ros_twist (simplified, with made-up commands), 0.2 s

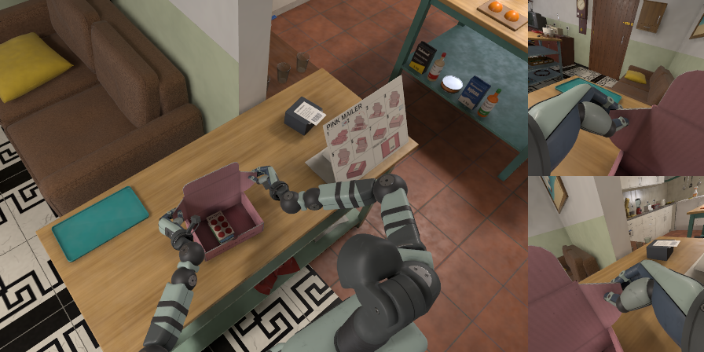R 664 -157 988, 69 56 -45, 63 -78 0, 0, tips 12 30 103, 17 41 103, 4 44 105, -10 51 101. L 667 126 991, 68 -56 -47, -63 -78 0, 0, tips 12 -28 104, 18 -38 104, 2 -41 104, -11 -51 101. Base. Camera 34 254 2120, 45 -33 -83, -53 -84 5

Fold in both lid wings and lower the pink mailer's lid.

right_twist: {linear: {x: -0.005, y: 0.000, z: -0.001}, angular: {x: 0.01, y: -0.01, z: -0.03}}
right_gripper: {position: 0.000}
right_thumb: {thumb_x: 0.000, thumb_y: 0.000, thumb_z: 0.000}
right_index: {index_x: 0.000, index_y: 0.000, index_z: 0.000}
right_middle: {middle_x: 0.000, middle_y: 0.000, middle_z: 0.000}
right_ring: {ring_x: 0.000, ring_y: 0.000, ring_z: 0.000}
left_twist: {linear: {x: -0.008, y: 0.001, z: -0.001}, angular: {x: 0.00, y: -0.01, z: 0.02}}
left_gripper: {position: 0.000}
left_thumb: {thumb_x: 0.000, thumb_y: 0.000, thumb_z: 0.000}
left_index: {index_x: 0.000, index_y: 0.000, index_z: 0.000}
left_middle: {middle_x: 0.000, middle_y: 0.000, middle_z: 0.000}
left_ring: {ring_x: 0.004, ring_y: 0.006, ring_z: -0.005}
cmd_vel: {linear: {x: 0.000, y: 0.000}, angular: {z: 0.00}}
